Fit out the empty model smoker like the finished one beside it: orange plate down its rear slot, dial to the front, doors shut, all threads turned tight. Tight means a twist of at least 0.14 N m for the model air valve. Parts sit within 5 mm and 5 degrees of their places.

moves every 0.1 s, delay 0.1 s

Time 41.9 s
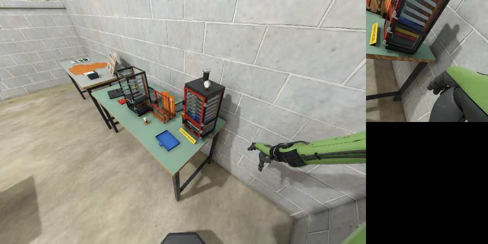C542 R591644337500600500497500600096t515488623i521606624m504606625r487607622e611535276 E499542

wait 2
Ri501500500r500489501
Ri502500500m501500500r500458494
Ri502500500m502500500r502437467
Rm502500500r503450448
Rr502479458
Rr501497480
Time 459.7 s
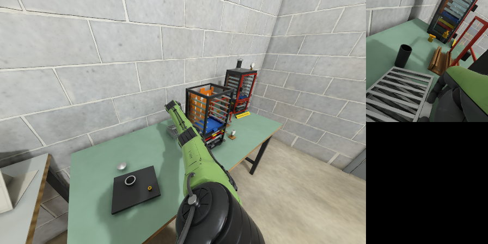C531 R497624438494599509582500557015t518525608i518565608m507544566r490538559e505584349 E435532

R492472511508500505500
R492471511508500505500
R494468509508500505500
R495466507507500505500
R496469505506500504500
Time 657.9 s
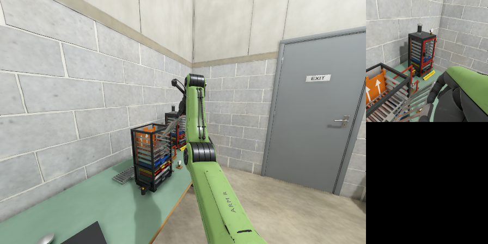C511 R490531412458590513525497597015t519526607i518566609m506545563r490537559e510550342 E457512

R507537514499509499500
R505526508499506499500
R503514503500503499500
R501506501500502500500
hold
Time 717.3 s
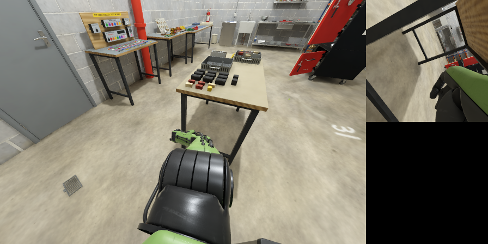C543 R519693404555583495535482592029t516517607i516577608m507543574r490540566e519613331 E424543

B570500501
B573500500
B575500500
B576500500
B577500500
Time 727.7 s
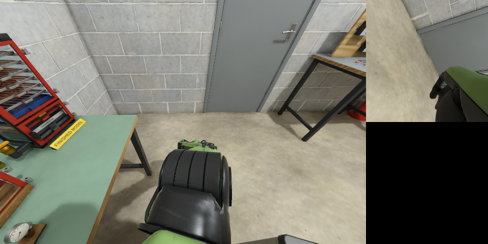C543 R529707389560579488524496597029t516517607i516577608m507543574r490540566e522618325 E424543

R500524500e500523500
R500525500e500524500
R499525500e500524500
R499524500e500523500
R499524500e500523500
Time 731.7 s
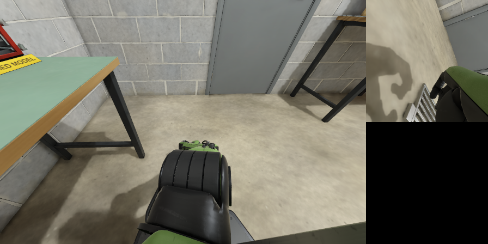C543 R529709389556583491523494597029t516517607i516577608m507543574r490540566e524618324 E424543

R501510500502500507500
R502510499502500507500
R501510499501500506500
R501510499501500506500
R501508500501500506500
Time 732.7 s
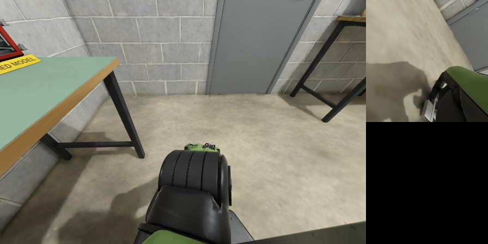C543 R529718389539592495524495597029t515517607i516577608m507543574r490540566e526620322 E424543

Rt501505500i500495500
R501500500
R501500500t502505500i500495500
Rt502504500i500495500
Ri500495500
Ri500495500
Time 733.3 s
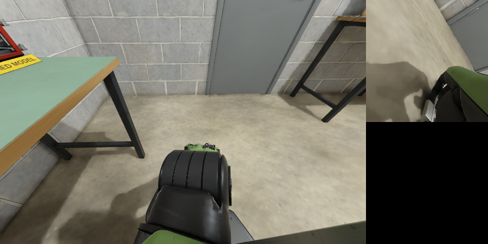C543 R529718389539592495524495597022t515520606i517571608m507543574r490540566e525620322 E424543

Ri500499500
Rt502504501
Rt502505501i500501500
Rt502505500
hold
Rt503505500
Rt502503500
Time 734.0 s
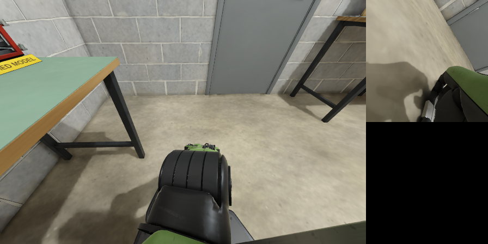C543 R529718389539592495524495597017t515525606i517569608m507543574r490540566e525620322 E424543

Rt502505499i501494498m500500499r500500499
Rt503511497i502488495m500500497r500500497
Rt503516494i503484492
Ri503485493m500500497r500500497
Rt503517494i503484493m500500497r500500497
Rm500500497
Rm500500497r500500497
Rt503517493m500500497
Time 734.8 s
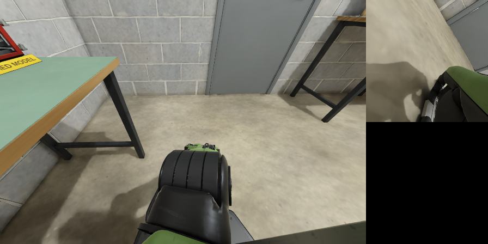C543 R529718389539592495524495597014t516526606i518567608m507544568r490540560e525620322 E424543

Rm500500497r500501497
hold
Ri502484492m500500497r500501498
hold
hold
Rm500501499r500497501
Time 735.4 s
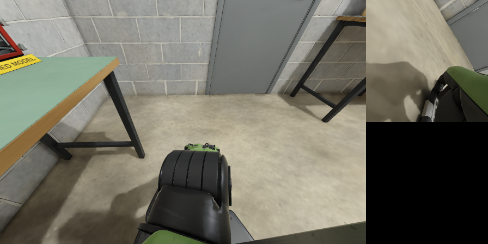C543 R529718389539592495524495597014t515527606i517567608m507544563r490542557e525620322 E424543

hold
Rr500497501
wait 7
R501497500
R501493500e502493500
R501488500e501488500
R500483500e500484500
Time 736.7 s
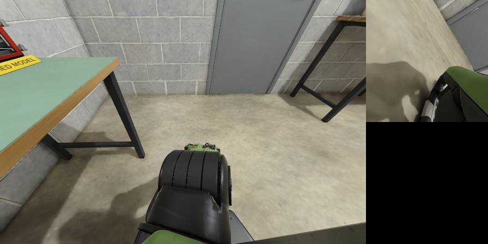C543 R529718388539592495524495597015t516526606i517567608m507545563r490538558e526620322 E424543

R500482500e501482500
R500478500e501479500
R500475501e502477500
R500472501e504475501
R500470500e507474501
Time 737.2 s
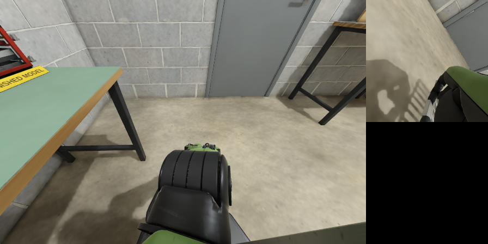C543 R529718389539592496524495597015t517526607i517567608m507545563r490538558e526621322 E424543

R500471500e507474501
R500473500499500500500e503475500
R501474500e502476500
R500475500e501476500
R500474501e501476500
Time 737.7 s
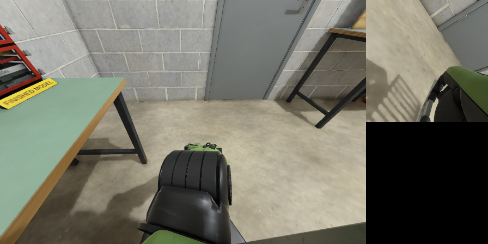C543 R529717388540592496523494597015t517526607i517567608m507545563r490538558e528620322 E424543

R500475500e501476500
R500475500e501476500
R500475500e501476500
R500474500e501476500
R500474500e502476500
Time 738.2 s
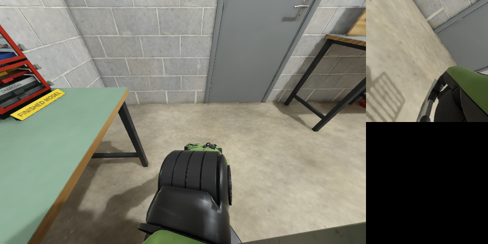C543 R529717388540592496523494597015t517526607i517567608m507545563r490538558e528620322 E424543

R500476500e500477500
R500476501e500477500
R500475500e501476500
R500473500e502475500
R500474500e502476500
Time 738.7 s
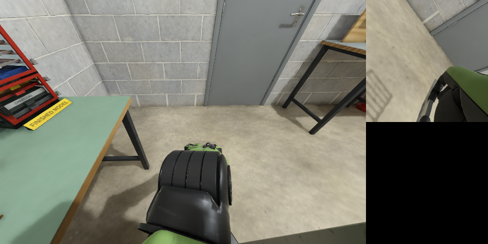C543 R529717388540592496523494597015t517526607i517567608m507545563r490538558e528620322 E424543

R500474500e502476500
R500476500e500477500
R500476500e500477500
R500476500e500477500
R500474500e502475500
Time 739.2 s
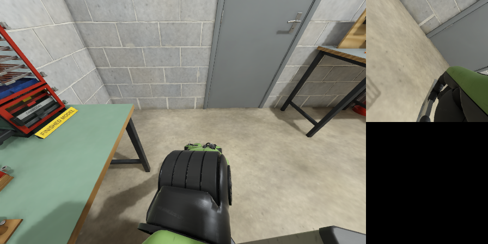C543 R529717388540592496523494597015t517526607i517567608m507545563r490538558e528620322 E424543

R500474500e502476500
R500475501e501476500
R500475500e501476500
R500475500e501476500
R500475500e501476500
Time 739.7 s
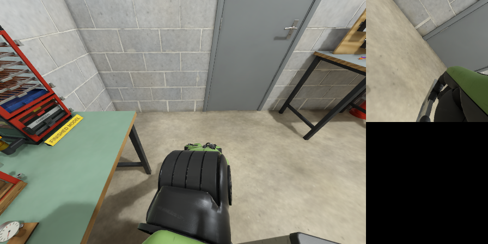C543 R529717388540592496523494597015t517526607i517567608m507545563r490538558e527620322 E424543

R500474500e501476500
R500474500e502476500
R500474500e502476500
R500475500e501476500
R500476500e500477500
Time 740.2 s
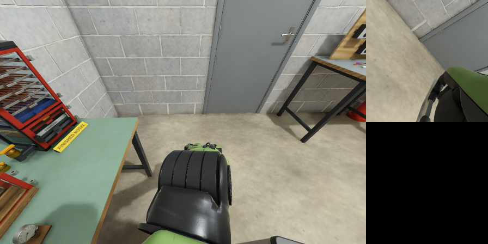C543 R529717388540592496523494597015t517526607i517567608m507545563r490538558e528620322 E424543

R500478500e497478500
R500481500e494480500
R500485500e496484500
R500489500e499489500
R500493500e500494500
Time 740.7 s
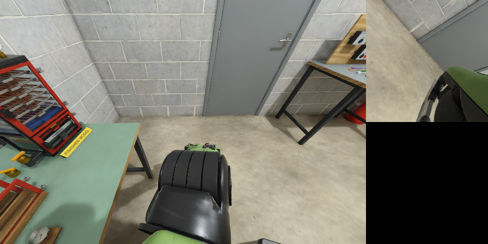C543 R529718389539592495524495597015t517526607i517567608m507545563r490538558e526620322 E424543

hold
hold
hold
E505500
E526499
E558498
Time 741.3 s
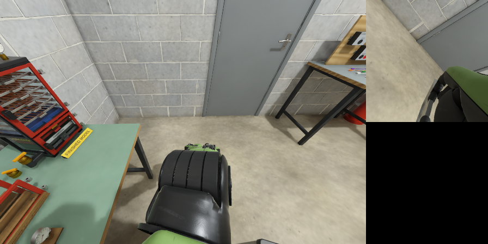C543 R530718388539592495524495597015t517526607i517567608m507545563r490538558e526620322 E424543

E590496
E609496
E607496
E585497
hold
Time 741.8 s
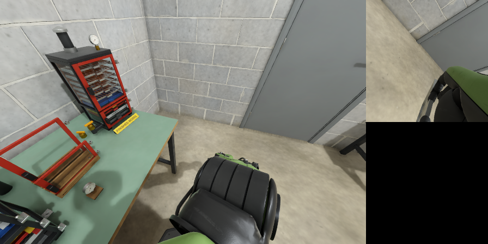C542 R591719362534592480561495579015t517526607i517567608m507545563r490538558e561620302 E448542

hold
hold
hold
hold
hold
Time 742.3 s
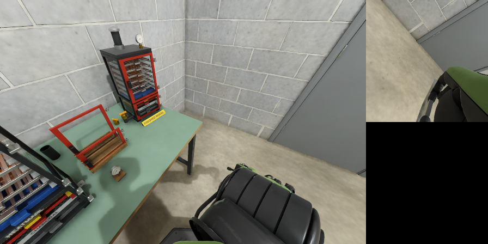C541 R613719343530592474574495567015t517526607i517567608m507545563r490538558e573620290 E458542

hold
R493494507499497499500
R484489515498495499500
R475482524497492498500
R469477528496490498500
R465472530496489497500
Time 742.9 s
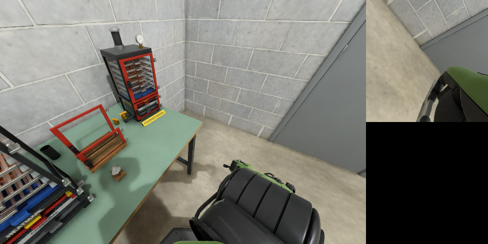C541 R606713350534590474568495573015t517526607i517567608m507545563r490538558e574619291 E458542

R464471528496488497500
R464468525496488497500
R463467522495488496500
R463464518495488496500
R463463516496488496500
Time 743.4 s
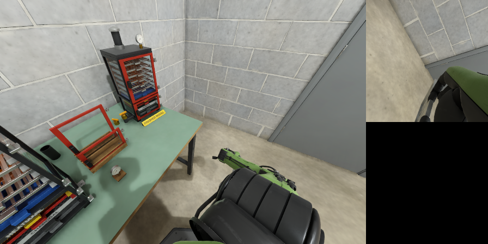C541 R588697363545586476551498586015t517526607i517567608m507545563r490538558e576615294 E458542

R465463512496489496500
R468464509496489496500
R474470505496491496500
R482478502497494497500
R490489501
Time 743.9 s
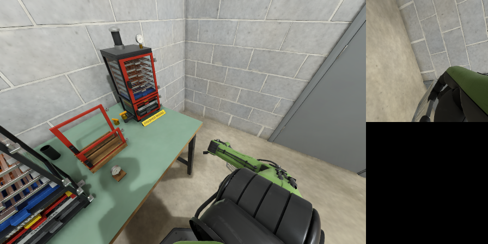C541 R573680368555581480534501594015t518526607i517567608m507545563r490538558e577612297 E458542

R496496500500499500500
hold
hold
hold
R500498500
R500495500e500495500
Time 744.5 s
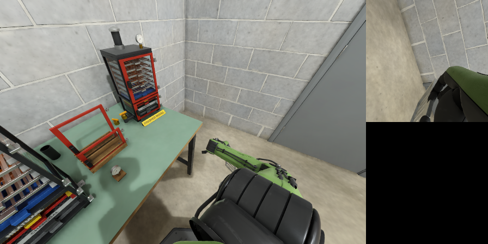C541 R571678368555581480532501595015t518526607i517567608m507545563r490538558e577612298 E458542

R500490500e500491500
R500486500e500487500
R500483500e500484500
R500480500e500481500
R500477500e500478500
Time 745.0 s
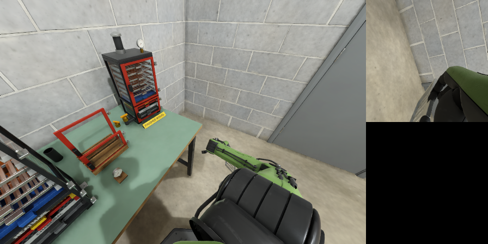C541 R571678368555581480532501595015t518526607i517567608m507545563r490538558e577613298 E458542

R500474499e501476500
R501471499e502474501
R501470500e502474501
R500471500e501475501
R500473500e500476501
